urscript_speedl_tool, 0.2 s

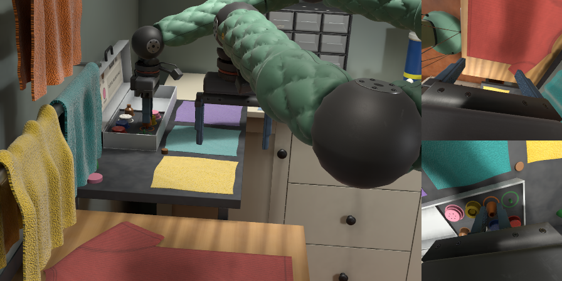R -149 636 1778, 0 100 0, -10 0 -100, 23. L 59 456 1170, 0 100 0, -99 0 10, 110. Base. Camera 708, 2 37 93, 100 -4 0

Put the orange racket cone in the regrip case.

speedl(in_tool([-0.002, 0.000, 0.030, 0.00, 0.00, 0.00]), a=5) # right
rq_move(208) # right
speedl(in_tool([0.000, 0.000, 0.000, 0.00, 0.00, 0.00]), a=5) # left
rq_move(0) # left
set_base([0.000, 0.000, 0.00])
